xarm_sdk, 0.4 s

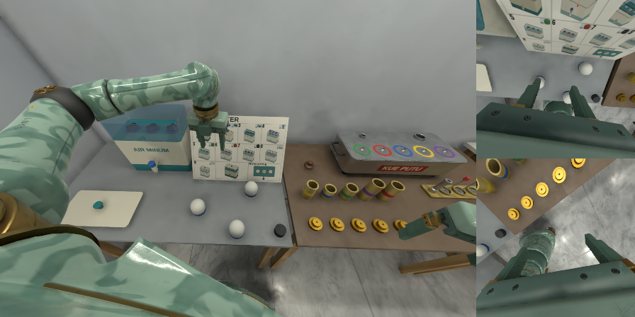R 385 -318 270, 0 0 -100, 0 -100 0, 110. L 462 271 269, 1 0 -100, 24 -97 0, 57. Base. Head 24 48. Camera 136 32 639, 61 27 -74, 41 -91 0
right.set_servo_cartesian([384.7, -317.8, 270.4, 180.0, 0.1, 0.0])
right.set_gripper_position(850)
left.set_servo_cartesian([462.1, 271.2, 269.0, 179.8, -0.6, 13.9])
left.set_gripper_position(443)
base.move(0.0, 0.0, 0.0)
head.move(23.9, 47.9)

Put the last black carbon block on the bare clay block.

right.set_servo_cartesian([384.8, -317.7, 270.4, 180.0, 0.1, 0.0])
left.set_servo_cartesian([435.0, 171.8, 202.7, 179.7, -0.4, 12.9])
base.move(0.0, -0.1, 0.0)
